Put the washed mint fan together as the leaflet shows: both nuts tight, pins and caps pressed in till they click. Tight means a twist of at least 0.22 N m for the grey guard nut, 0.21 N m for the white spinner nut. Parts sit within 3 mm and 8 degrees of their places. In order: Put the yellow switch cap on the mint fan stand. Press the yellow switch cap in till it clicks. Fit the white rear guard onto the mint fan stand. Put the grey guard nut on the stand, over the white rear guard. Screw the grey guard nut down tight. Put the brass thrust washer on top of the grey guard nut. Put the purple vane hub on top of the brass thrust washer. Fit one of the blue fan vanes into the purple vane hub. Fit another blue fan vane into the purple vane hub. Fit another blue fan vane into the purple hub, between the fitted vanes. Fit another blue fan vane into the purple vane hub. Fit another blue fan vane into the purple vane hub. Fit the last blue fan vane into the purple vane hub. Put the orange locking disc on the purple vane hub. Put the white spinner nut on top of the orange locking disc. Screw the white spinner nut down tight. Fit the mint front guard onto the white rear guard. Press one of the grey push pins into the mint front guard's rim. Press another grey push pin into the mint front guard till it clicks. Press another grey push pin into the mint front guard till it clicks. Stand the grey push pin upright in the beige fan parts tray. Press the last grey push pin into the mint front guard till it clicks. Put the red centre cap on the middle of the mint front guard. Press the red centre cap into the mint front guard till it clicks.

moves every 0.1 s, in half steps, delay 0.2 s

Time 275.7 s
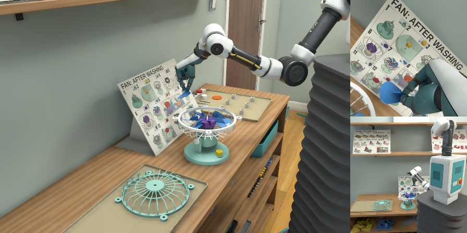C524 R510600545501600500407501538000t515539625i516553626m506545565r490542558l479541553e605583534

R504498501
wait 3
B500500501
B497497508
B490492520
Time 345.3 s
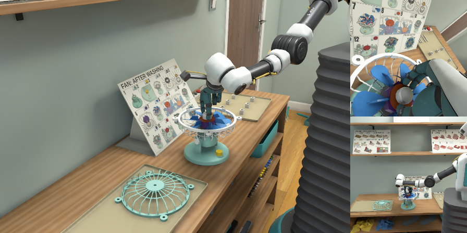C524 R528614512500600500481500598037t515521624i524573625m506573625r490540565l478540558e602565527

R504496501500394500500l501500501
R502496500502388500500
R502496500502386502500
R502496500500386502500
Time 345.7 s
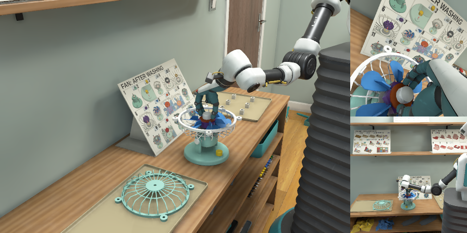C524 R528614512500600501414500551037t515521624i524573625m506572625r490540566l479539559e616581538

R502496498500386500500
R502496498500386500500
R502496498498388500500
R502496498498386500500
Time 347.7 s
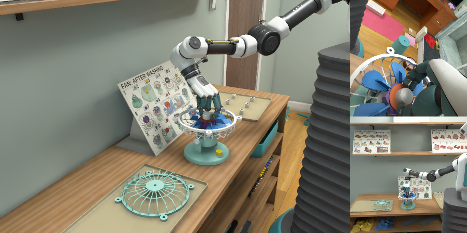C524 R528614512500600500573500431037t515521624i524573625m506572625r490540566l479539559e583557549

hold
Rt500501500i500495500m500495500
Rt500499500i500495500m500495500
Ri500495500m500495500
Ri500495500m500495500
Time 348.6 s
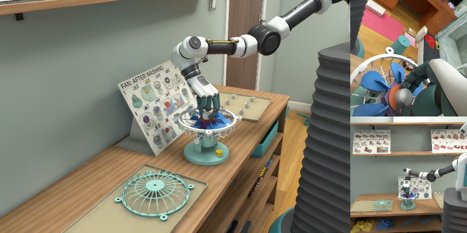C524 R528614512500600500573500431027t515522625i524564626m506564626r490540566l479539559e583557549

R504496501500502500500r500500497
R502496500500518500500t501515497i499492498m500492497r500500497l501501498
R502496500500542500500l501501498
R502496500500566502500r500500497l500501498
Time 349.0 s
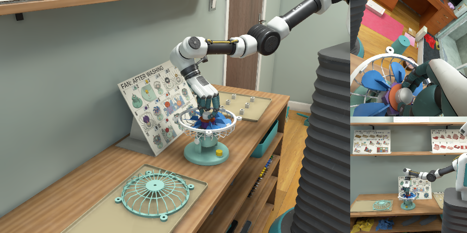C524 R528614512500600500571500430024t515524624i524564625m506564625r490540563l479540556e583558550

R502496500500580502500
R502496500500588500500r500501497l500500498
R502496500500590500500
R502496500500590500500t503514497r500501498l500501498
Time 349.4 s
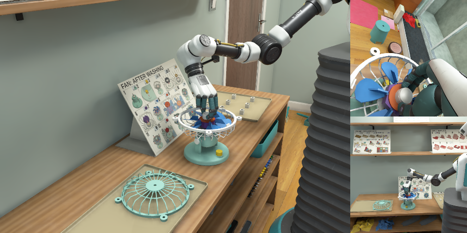C524 R528614512500600500523500403024t514525624i524564625m507564625r490540559l479541554e592573564

R504498501500590502500
R504498501500592502500
R504496501500592502500r499501499l500500499
R504498501500592500500
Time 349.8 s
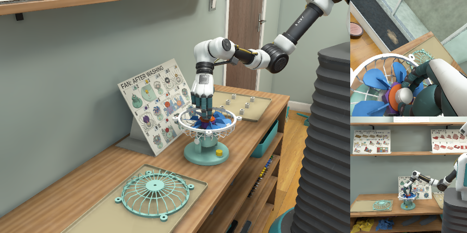C524 R528614512500600500467500406024t514525624i524564625m507564625r490541557l478542552e604583570

R504498501500590500500
R504498501502590500500
R504498501502592500500
R504498501502592500500
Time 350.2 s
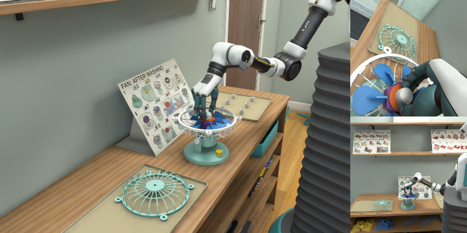C524 R527614512500600499416500445024t514525624i524564625m507564626r490542556l478542551e616588561

R504498499502592500500
R504498499504590501500
R504498499504590501500
R504498499502590500500
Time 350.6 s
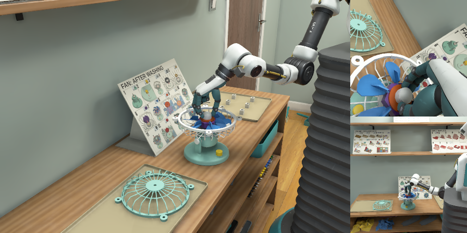C524 R527614512500600499401500516024t515525625i524564625m507564625r490542556l478542551e620587547

R504498499502592500500
R504498499502592498500
R504498499500590498500t503514497m499492497r500501499
R504496499500588500500
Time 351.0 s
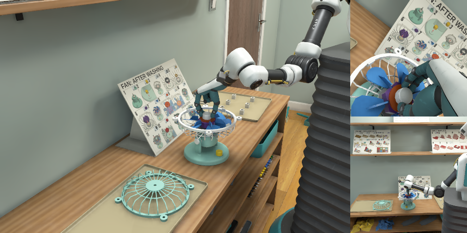C524 R527614513499600500425499567024t515525625i524564625m507564625r490542556l478542551e613579535

R504496499502586498500
R504496499502572498500
R504496499500554498500
R504496499500532500500
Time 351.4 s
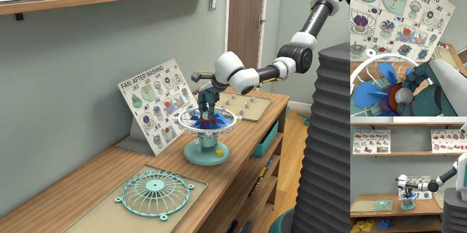C524 R528614513499600500478500598024t515525625i524564625m506564625r490543556l478542551e602565528

R504496499
hold
hold
Rt502508499i499495499m500496499
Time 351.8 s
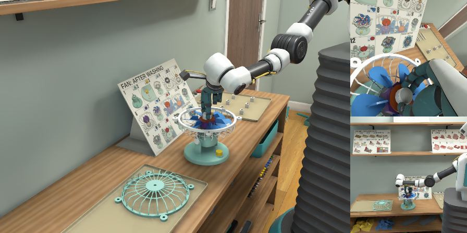C524 R528614513499600500497500600024t515525625i524564625m506563625r490543556l478542551e599560526

Rt500501500i500499500m500499500
Rt500498500i500502500m500502500
Rt500496500i500504500m500504500
Rt500494499i500507499m500508499r500499502l500499501
Rt500498500r500499504l500499504
Rm500504500l500499503
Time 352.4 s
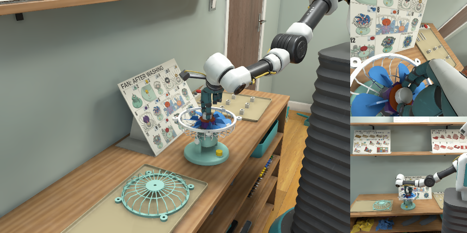C524 R528614512500600500497500600031t515521625i524568626m506567626r490543556l478542551e599560526

Rt500502500r500499506l501499505
R502496500500490500500r500500504l501500503
R502496500500468500500r500501503l500500503
R504498499500442500500r500500502l500500502
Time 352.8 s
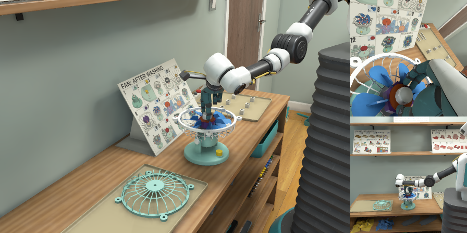C524 R528614512500600501496499600037t515520625i524573625m506573625r490541562l478540556e599561526

R504498499500418500500
R504496501500402500500
R502496500500394500500r500499501l501500501
R502496500502390500500
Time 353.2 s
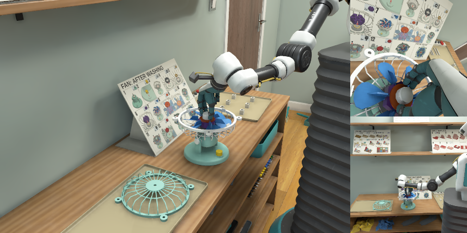C524 R528614512500600500444500583037t515521624i524573625m506573625r490541565l478540558e611575533

R502496500502388502500r500499501l501499501
R502498500500388502500
R502498498500388500500
R502496498500388500500
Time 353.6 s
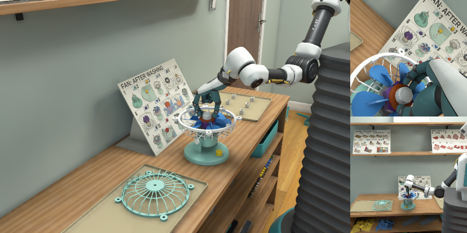C524 R528614512500600501402500517037t515521624i524573625m506573625r490540566l479539560e620587546

R502496498498388500500
R502496498498388500500
R503496496498388498500
R503496496498388498500
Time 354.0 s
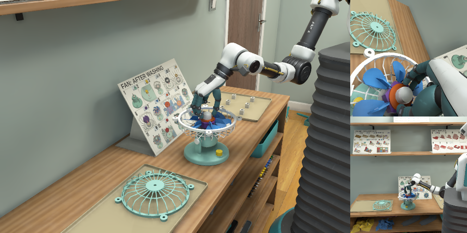C524 R528614512499600501419500441037t515521624i524573625m506573625r490540566l479539560e614588563

R502496498498388498500
R502496500498388498500
R502494500498388498500
R502494498498394498500
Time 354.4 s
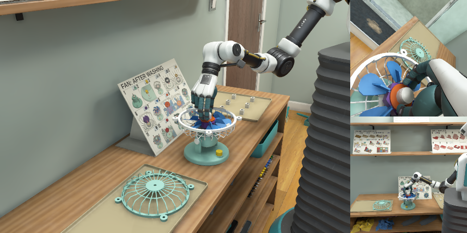C524 R528614512499600501477501403037t515521624i524573625m506573625r490540566l479539560e599580569

R502494498500402498500
R504494499500412498500
R506494501500430498500
R506492501500450498500
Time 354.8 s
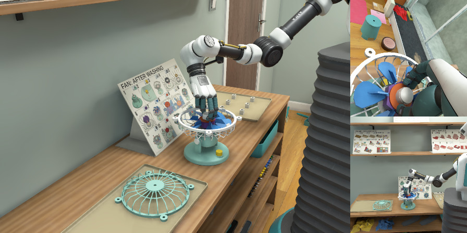C524 R528614512499600500548501413037t515521624i524573625m506573625r490540566l479539560e586565556

R504494501500474500500
R504494501
hold
hold
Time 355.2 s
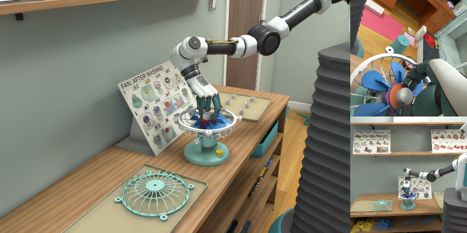C524 R528614512500600500572500431037t515521624i524573625m506573625r490540566l479539560e583557549

hold
Rt500502500i500499501m500497500
Rt500505500i500497501m500495500
Rt500505500i500496500m500495500
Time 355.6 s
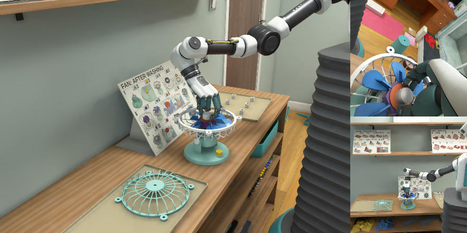C524 R528614512500600500572500431036t515521624i524573625m506572625r490540566l479539560e583557549

Rt500505500i500494500m500495500
Rt500499500i500494500m500495500
Ri500494500m500495500
Rt500502500i499498500m500499500
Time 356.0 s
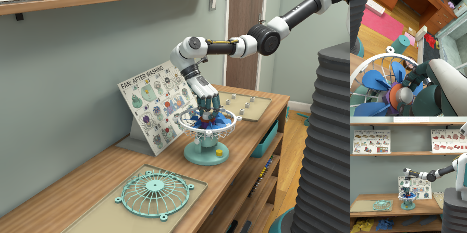C524 R528614512500600500572500431027t515524625i524566626m506566626r490540566l479539560e583557549

Rt500509498i499498499m500498498r500500499l500500499
Rt501515497i499496499m500496498r500500497l500500497
Rt501515496i499494498m500495497
Rt501514497m500494498r500500497l501500497
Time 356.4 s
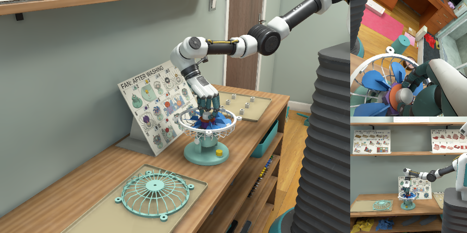C524 R528614512500600500572500431025t515525624i524565626m506565625r490540565l479539558e583557549

R504496499500518500500t501513497i499493498r500500497
R502496498500540500500t501510498i499495499m500495499l501501498
R502496500500564502500t501511498r500500497l500501498
R502496500500580502500l500500498
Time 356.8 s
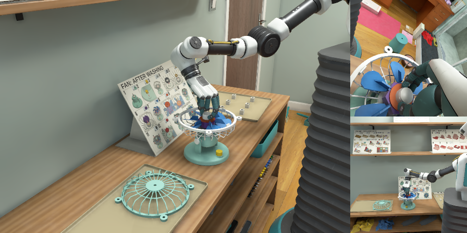C524 R528614512500600500558500418025t515526624i524565626m506565625r490540561l479540555e585562553

R502496500500590500500i499494498m500494498r500501497l500500498
R502498498498594500500t501513497i499493498l500501498
R502498498498596500500t501514496i499492498m500493497
R502496500500596500500t501511498i499494499m500495498r500501499l500501499
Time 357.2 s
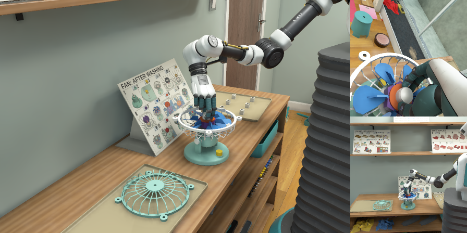C524 R528614512500600500505500400024t515526625i524565625m506565626r490540558l479540552e595576567

R502496500500598500500t501512497i499494498m500494498l500501499
R502498500500596502500t502513497i499493498m500493498r500501499
R502498500500596502500t502515496i498492498m499492497r499501499
R502496500502596500500r499501499
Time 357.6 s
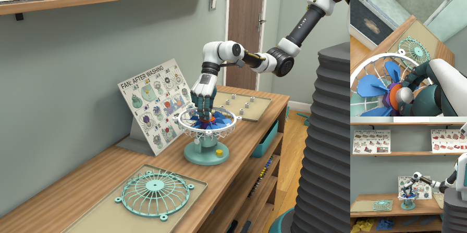C524 R528614512500600500433499425024t515526625i524565625m506565626r490542557l478542551e609586568

R502496500502598500500r500502499
R502498500502598500500
R502498500502598500500
R502496502502596500500
